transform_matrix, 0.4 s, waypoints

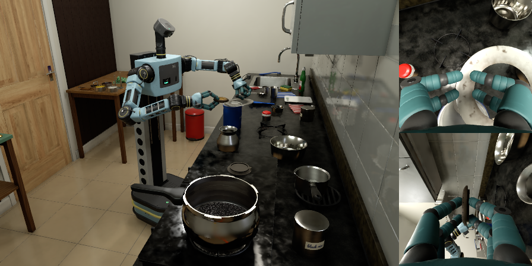R 593 -182 280, 70 71 0, 0 0 -100, 6, tips 18 -11 130, 19 12 129, -19 11 129, -19 -11 130. L 622 136 211, 56 1 -83, 1 -100 0, 9, tips 18 14 106, 19 -11 105, -19 -18 108, -19 19 109. Base. Camera 1414 -1504 735, -53 75 -38, 82 57 -1
right matrix: 0.710 0.003 0.704 0.593 -0.704 -0.002 0.710 -0.182 0.003 -1.000 0.000 0.280; gripper: 0.006; thumb: 0.018 -0.011 0.130; index: 0.019 0.012 0.129; middle: -0.019 0.011 0.129; ring: -0.019 -0.011 0.130
left matrix: 0.829 0.014 0.559 0.622 0.011 -1.000 0.009 0.136 0.560 -0.001 -0.829 0.211; gripper: 0.009; thumb: 0.018 0.014 0.106; index: 0.019 -0.011 0.105; middle: -0.019 -0.018 0.108; ring: -0.019 0.019 0.109
base: 0.000 0.000 0.000

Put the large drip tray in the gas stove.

right matrix: 0.711 -0.005 0.704 0.593 -0.704 -0.004 0.711 -0.181 -0.001 -1.000 -0.006 0.281; gripper: 0.000; thumb: 0.018 0.010 0.119; index: 0.019 -0.016 0.114; middle: -0.019 -0.021 0.107; ring: -0.019 0.023 0.107
left matrix: 0.829 0.012 0.559 0.622 0.010 -1.000 0.007 0.137 0.559 -0.001 -0.829 0.211; thumb: 0.019 0.014 0.106; middle: -0.019 -0.012 0.104; ring: -0.019 0.012 0.104
base: 0.006 -0.016 0.011
